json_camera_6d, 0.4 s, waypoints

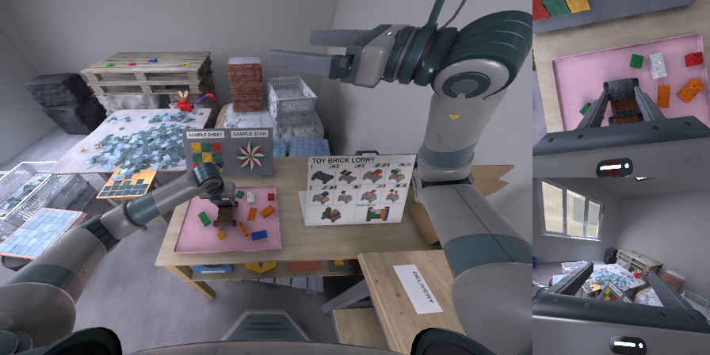R 61 -251 342, -76 -42 49, 64 -62 46, 128. L -180 109 776, 0 43 90, 100 -2 1, 63. Head 0 47. Camera 711, 0 -68 -73
{"right": {"position": [0.061, -0.251, 0.342], "rotation": [-0.110, -0.660, -0.743, 0.636, -0.621, 0.457], "gripper": 0.128}, "left": {"position": [-0.180, 0.109, 0.776], "rotation": [-0.022, -0.901, 0.433, 1.000, -0.019, 0.012], "gripper": 0.063}, "head": [0.001, 0.822]}

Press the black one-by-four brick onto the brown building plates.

{"right": {"position": [0.061, -0.251, 0.342], "rotation": [-0.110, -0.659, -0.744, 0.636, -0.622, 0.457], "gripper": 0.128}, "left": {"position": [-0.178, 0.111, 0.778], "rotation": [-0.022, -0.901, 0.433, 1.000, -0.019, 0.012], "gripper": 0.053}, "head": [0.002, 0.822]}
